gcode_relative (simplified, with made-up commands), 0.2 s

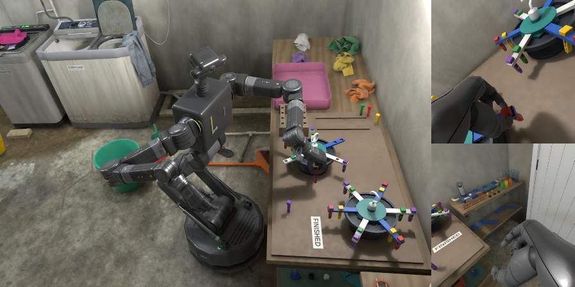R 302 -438 270, 44 48 -76, 75 -66 1, 23, tips 14 20 124, 15 74 125, 7 43 74, -10 41 66, -21 40 60. L 567 6 132, 0 1 -100, -92 -39 -1, 6, tips 16 -32 124, 15 -61 125, 6 -45 62, -10 -43 56, -22 -41 51. Base. Camera 862 -1132 1352, -44 61 -66, 86 50 -12

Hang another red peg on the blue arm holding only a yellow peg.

T1 G91 G1 X0.0 Y0.0 Z0.0 A0.0 B0.0 C0.0 S23.7
T2 G91 G1 X0.0 Y0.0 Z0.0 A0.0 B0.0 C0.0 S0.0
T2 M100 (thumb) 0.4 11.2 3.1
T2 M100 (index) -2.1 -11.6 3.0
